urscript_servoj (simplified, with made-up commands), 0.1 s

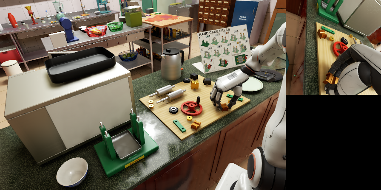R joints 71 16 107 10 89 -152, 316 -371 37, 0 -1 -100, 76 64 0, 27, tips 21 41 177, 30 89 178, 6 90 178, -18 86 173, -39 89 155. Torso joints 354. Base. Camera 124 412 626, 58 -59 -56, -75 -66 -9
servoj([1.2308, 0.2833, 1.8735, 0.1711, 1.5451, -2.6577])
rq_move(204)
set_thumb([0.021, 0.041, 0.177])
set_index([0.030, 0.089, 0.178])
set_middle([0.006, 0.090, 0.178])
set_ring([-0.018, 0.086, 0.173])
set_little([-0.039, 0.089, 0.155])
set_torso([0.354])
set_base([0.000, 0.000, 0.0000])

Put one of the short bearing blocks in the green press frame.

rq_move(236)
set_thumb([0.022, 0.056, 0.173])
set_index([0.030, 0.081, 0.176])
set_middle([0.006, 0.088, 0.176])
set_ring([-0.018, 0.084, 0.173])
set_little([-0.039, 0.087, 0.155])
